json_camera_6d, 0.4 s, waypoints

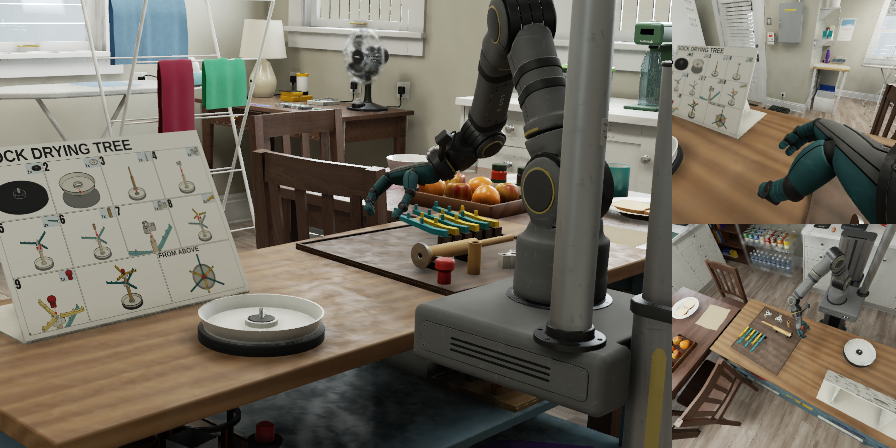R 83 -24 1795, -48 82 -31, -73 -17 67, 49, tips 13 8 105, 18 70 105, 3 71 105. Base. Camera 495, 2 -98 -21
{"arm": {"position": [0.083, -0.024, 1.795], "rotation": [-0.496, -0.545, -0.676, -0.725, -0.169, 0.667], "gripper": 0.049, "thumb": [0.013, 0.008, 0.105], "index": [0.018, 0.070, 0.105], "middle": [0.003, 0.071, 0.105]}, "base": [0.000, 0.000, 0.000]}

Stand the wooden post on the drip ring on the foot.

{"arm": {"position": [0.196, -0.005, 1.921], "rotation": [-0.370, -0.783, -0.500, -0.638, -0.176, 0.749], "gripper": 0.050, "thumb": [0.012, 0.008, 0.105], "index": [0.018, 0.069, 0.105], "middle": [0.003, 0.071, 0.105]}, "base": [0.000, 0.000, 0.000]}
